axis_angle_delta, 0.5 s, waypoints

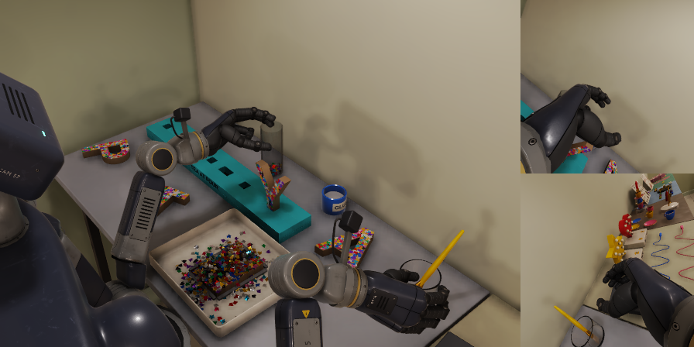R 531 -326 218, 88 5 -47, 4 -100 -4, 32, tips 15 23 124, 21 71 125, 4 70 125, -12 71 122, -28 73 109. L 607 127 268, 67 -71 -21, -74 -65 -18, 63, tips 15 -8 125, 24 -85 126, 7 -86 125, -10 -40 66, -21 -39 60. Base. Camera -89 -632 926, 53 60 -59, 73 -68 -2

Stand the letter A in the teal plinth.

right position: 0.0 0.0 0.0; gripper: 3.3; thumb: 0.0 0.0 0.0; index: 0.0 0.0 0.0; middle: 0.0 -0.1 0.0; ring: 0.0 0.0 0.0; little: 0.0 0.0 0.0
left position: 0.9 -2.4 0.6; rotation: 0.67 -0.09 -0.73 29.3; gripper: 6.2; thumb: 0.0 0.0 0.0; index: 0.0 0.0 0.0; middle: 0.0 0.0 0.1; ring: 0.0 0.0 0.0; little: 0.0 0.0 0.0
base: 0.0 0.0 0.0
